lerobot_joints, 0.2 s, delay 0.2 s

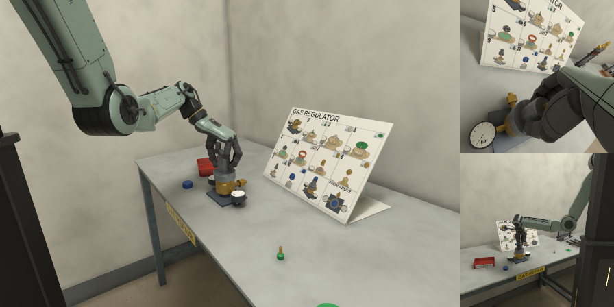R joints -76 15 80 -37 -94 87, 319 461 926, -1 0 -100, 97 -24 -1, 35, tips 20 27 149, 31 81 149, 8 81 149, -14 52 68. Torso joints 833. Base. Camera 365 -385 1235, -3 95 -31, 100 1 -6
{"j1.pos": -76.2, "j2.pos": 15.3, "j3.pos": 79.7, "j4.pos": -36.8, "j5.pos": -94.3, "j6.pos": 86.9, "grip.pos": 30, "thumb_x.pos": 20.2, "thumb_y.pos": 27.2, "thumb_z.pos": 148.5, "index_x.pos": 31.2, "index_y.pos": 81.4, "index_z.pos": 149.5, "middle_x.pos": 8.3, "middle_y.pos": 81.3, "middle_z.pos": 149.4, "ring_x.pos": -13.9, "ring_y.pos": 51.5, "ring_z.pos": 67.8, "t1.pos": 832.6, "forward.pos": 0.0, "left.pos": 0.0, "turn_left.pos": 0.0}

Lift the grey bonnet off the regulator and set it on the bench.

{"j1.pos": -71.4, "j2.pos": 5.3, "j3.pos": 92.9, "j4.pos": -28.2, "j5.pos": -74.0, "j6.pos": 51.4, "grip.pos": 18, "thumb_x.pos": 21.3, "thumb_y.pos": 53.3, "thumb_z.pos": 141.8, "index_x.pos": 29.5, "index_y.pos": 69.7, "index_z.pos": 146.4, "middle_x.pos": 7.7, "middle_y.pos": 69.6, "middle_z.pos": 145.4, "ring_x.pos": -13.8, "ring_y.pos": 50.7, "ring_z.pos": 68.2, "t1.pos": 832.7, "forward.pos": 0.1, "left.pos": 0.0, "turn_left.pos": 0.0}
